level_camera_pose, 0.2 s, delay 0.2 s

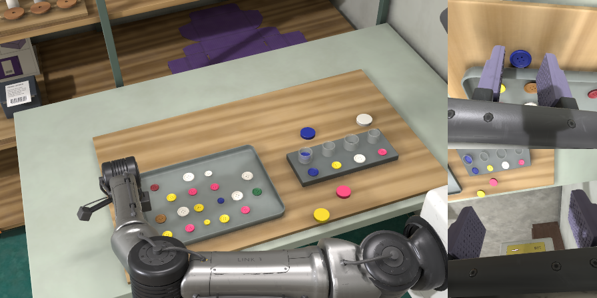R 343 664 1155, 0 100 0, 95 0 32, 94. L -267 1079 829, 0 100 0, -20 0 98, 38. Base. Camera 1949, -4 71 70, 100 5 0
R586666539500600500595500532094 L433770457500600500480500598038 B500500500

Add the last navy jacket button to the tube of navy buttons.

L434774457
